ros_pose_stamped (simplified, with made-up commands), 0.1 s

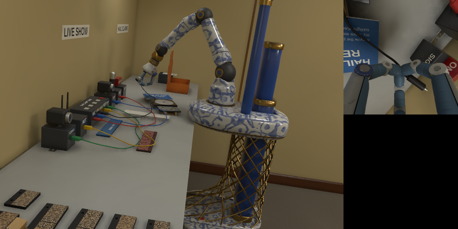R 543 -206 96, 40 2 -92, 92 0 40, 0, tips 0 -5 133, 7 4 134, -7 1 133. Base. Camera 202 1837 508, 6 -96 -27, -99 -10 12
pose: {position: {x: 0.5427, y: -0.2065, z: 0.0963}, orientation: {x: 0.690, y: 0.694, z: 0.151, w: 0.140}}
gripper: {position: 0.0000}
thumb: {thumb_x: 0.0000, thumb_y: -0.0055, thumb_z: 0.1335}
index: {index_x: 0.0066, index_y: 0.0037, index_z: 0.1341}
middle: {middle_x: -0.0074, middle_y: 0.0012, middle_z: 0.1333}
base: {forward: 0.0000, left: 0.0000, turn_left: 0.000}

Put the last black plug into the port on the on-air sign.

pose: {position: {x: 0.5402, y: -0.2072, z: 0.0832}, orientation: {x: 0.697, y: 0.705, z: 0.095, w: 0.092}}
gripper: {position: 0.0136}
thumb: {thumb_x: 0.0000, thumb_y: 0.0095, thumb_z: 0.1195}
index: {index_x: -0.0154, index_y: -0.0093, index_z: 0.1121}
middle: {middle_x: 0.0156, middle_y: -0.0088, middle_z: 0.1123}
base: {forward: 0.0000, left: 0.0002, turn_left: 0.000}
